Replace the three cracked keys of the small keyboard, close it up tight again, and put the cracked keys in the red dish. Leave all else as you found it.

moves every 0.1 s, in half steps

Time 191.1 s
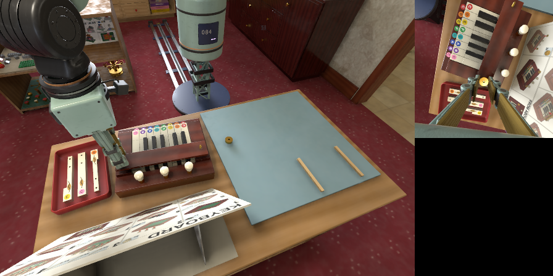C551 R442610327500600500537500407026e465469428

R500500500500580500500
R500500500500580500500
R500500500500580500500
R500500500500580500500
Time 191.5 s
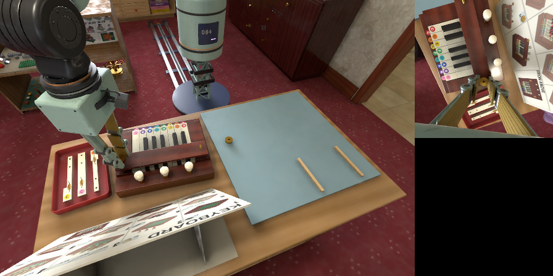C551 R442610327500600500478500402026e465469428

R500500500500582500500
R500500500500580500500
R500500500500580500500
R500500500500580500500
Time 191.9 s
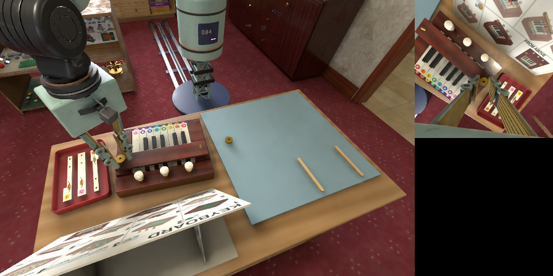C551 R443610327500600500426500432026e465469428

R500500500500580500500
R500500500500580500500
R500500500500582500500
R500500500500566500500
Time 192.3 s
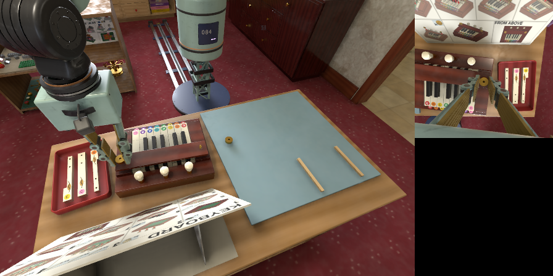C551 R442610327500600500401500486026e465470428

R500500500500534500500
hold
hold
R500500500500496500510
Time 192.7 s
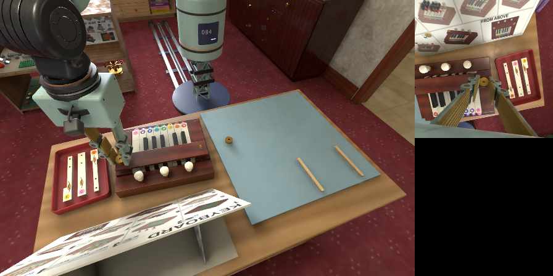C551 R442610327500600500400500501026e465470428

R500500500500490500500
R500500500500462500500
R500500500500434500500
R500500500500418500500
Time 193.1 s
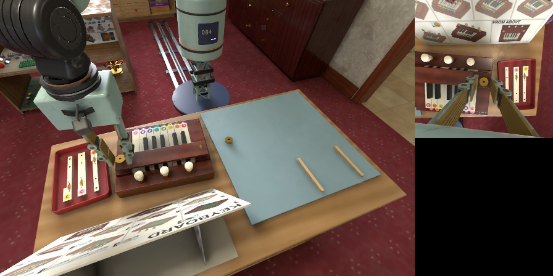C551 R442610327500600500403500475036e465470428

R500500500500416500500
R500500500500416500500
R500500500500418500500
R500500500500418500500
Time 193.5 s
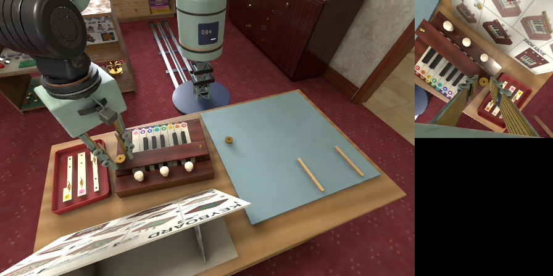C551 R442610327500600500436500423036e465469428

R500500500500418500500
R500500500500418500500
R500500500500418500500
R500500500500418500500
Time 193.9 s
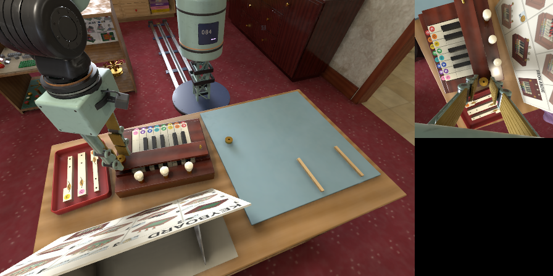C551 R443611327500600500493500400036e465469428

R500500502500418500500
R500500500500418500500
R500500500500418500500
R500500500500418500500
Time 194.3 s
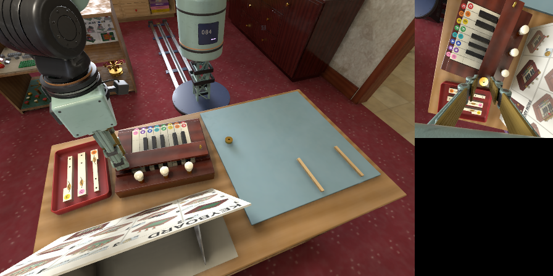C551 R442610327500600499552499414036e465469428

R500500500500416500500
R500500500500416500500
R500500500500418500500
R500500500500418500500
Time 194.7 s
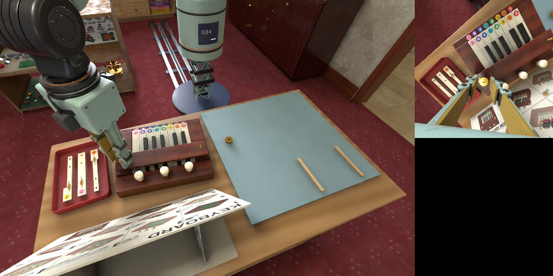C551 R442610327500600500592499461036e465469428

R500500500500418500500
R500500500500418502500
R500500500500418502500
R500498500500418500500
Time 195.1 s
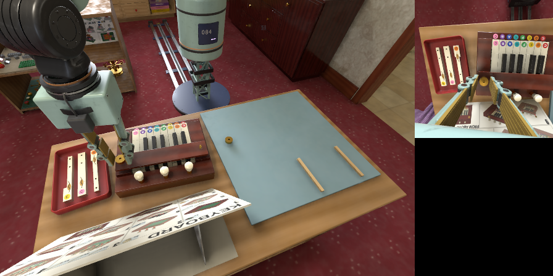C551 R443610327500600500598500521036e465469428

R500500500500418500500
R500500500500418500500
R502500500500418500500
R500500500500418500500
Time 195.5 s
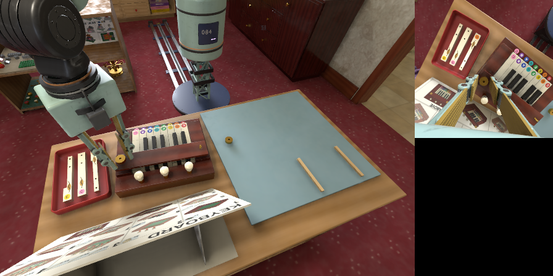C551 R443610327500600500567500574036e465469428

R500500500500418500500
R500500500500418500500
R500500500500418500500
R500500500500416500500
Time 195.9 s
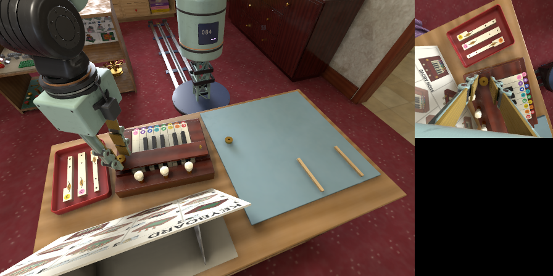C551 R443610327500600500512500599036e465470428

R500500500500416500500
R500500500500418500500
R500500500500418500500
R500500500500418500500
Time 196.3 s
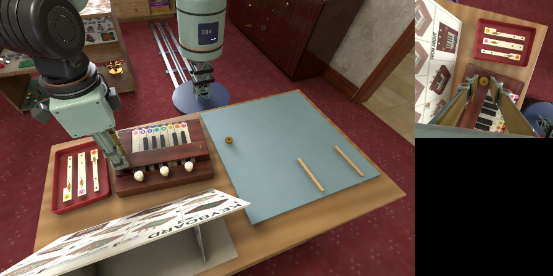C551 R443610327500600500459500591036e465470428

R500500500500418500500
R500500500500418500500
R500500500500428500480
hold
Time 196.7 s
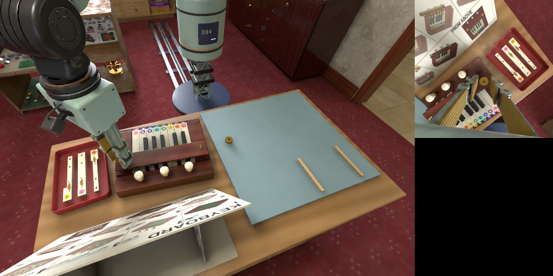C551 R443610327500600501411500546036e465470428

R498500500498504500500
R498500500498544500500
R500500500500572500500
R500500500500584500500
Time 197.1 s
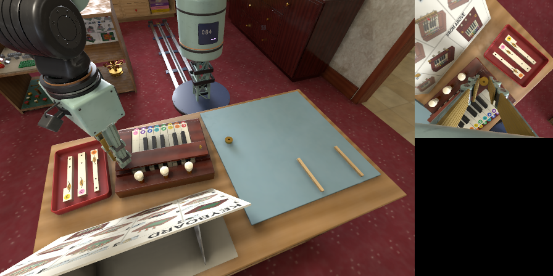C551 R443610327500600500425500566026e465469428

R500500500500584500500
R500500500500584500500
R500500500500584500500
R500500500500582500500
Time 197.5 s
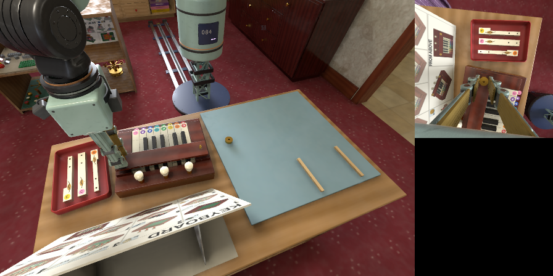C551 R443610327500600500478500598026e465469428

R500500500500582500500
R500500500500582500500
R500500500500582500500
R500500500500582500500
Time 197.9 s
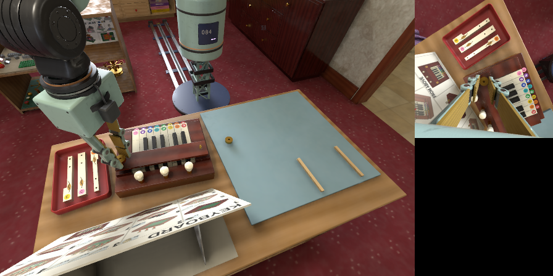C551 R443610327500600500539500592026e465469428

R500500500500584500500
R500500502500582500500
R500500502500582500500
R500500502500582500500
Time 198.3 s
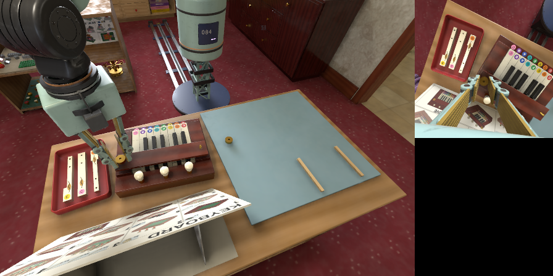C551 R443610326500600500585500553026e465469428

R500500502500584500500
R500500502500582500500
R500500502500582500500
R500500502500582500500
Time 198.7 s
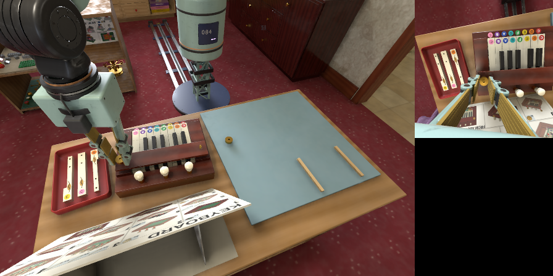C551 R442610326500600500600500502026e465469428

R500500502500584500500
R500500500500584500500
R502500500500582498500
R502500500500582498500
